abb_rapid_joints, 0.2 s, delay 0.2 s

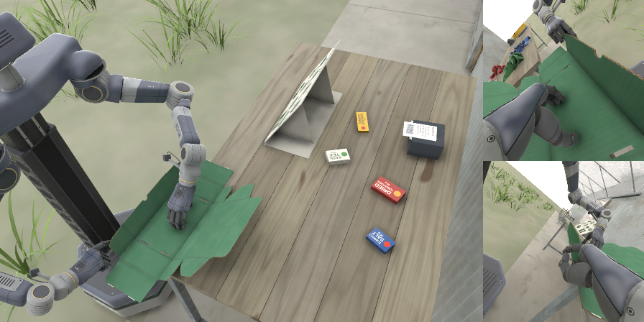R joints 92 66 -116 95 130 -64 -102, 323 -212 818, 3 42 -91, 8 90 42, 0, tips 33 78 95, 29 110 121, 5 40 64, -10 38 59, -22 37 55. L joints 35 65 -87 81 94 -65 -56, 469 44 837, 1 0 -100, 6 100 0, 74, tips 15 -2 124, 20 -91 125, 4 -92 124, -13 -95 121, -28 -96 107. Torso joints 551. Base. Camera 1052 -436 1922, -35 54 -76, 89 45 -9
T_ROB_R: MoveAbsJ [92.3,66.1,-116.1,95.0,130.2,-64.2,-101.6], vmax, fine, tool0;
T_ROB_R: g_MoveTo 0.0;
T_ROB_R: Set_thumb [32.9,77.9,94.5];
T_ROB_R: Set_index [29.1,109.8,121.0];
T_ROB_R: Set_middle [5.4,40.1,63.7];
T_ROB_R: Set_ring [-10.2,37.5,58.7];
T_ROB_R: Set_little [-22.1,37.3,54.8];
T_ROB_L: MoveAbsJ [35.3,64.7,-87.3,80.6,94.3,-64.7,-55.8], vmax, fine, tool0;
T_ROB_L: g_MoveTo 74.1;
T_ROB_L: Set_thumb [15.4,-2.4,124.3];
T_ROB_L: Set_index [20.4,-90.8,125.2];
T_ROB_L: Set_middle [3.8,-92.0,124.5];
T_ROB_L: Set_ring [-12.9,-94.7,121.4];
T_ROB_L: Set_little [-28.1,-95.7,106.8];
Set_torso [551.4];
Set_base [0.0,0.0,0.0];

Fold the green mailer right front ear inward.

T_ROB_R: MoveAbsJ [77.5,67.1,-107.3,83.6,134.1,-69.4,-100.2], vmax, fine, tool0;
T_ROB_R: Set_thumb [33.1,77.7,94.9];
T_ROB_R: Set_middle [5.4,40.6,63.5];
T_ROB_R: Set_ring [-10.4,37.2,59.1];
T_ROB_R: Set_little [-21.8,37.1,55.2];
T_ROB_L: MoveAbsJ [34.9,64.1,-88.3,79.5,93.5,-64.6,-56.4], vmax, fine, tool0;
T_ROB_L: g_MoveTo 76.7;
T_ROB_L: Set_thumb [14.9,-1.7,124.4];
T_ROB_L: Set_index [20.7,-92.5,125.2];
T_ROB_L: Set_middle [4.1,-93.1,125.3];
T_ROB_L: Set_ring [-12.9,-94.9,121.4];
T_ROB_L: Set_little [-28.1,-95.8,107.0];
Set_torso [550.5];
Set_base [0.1,0.1,0.0];
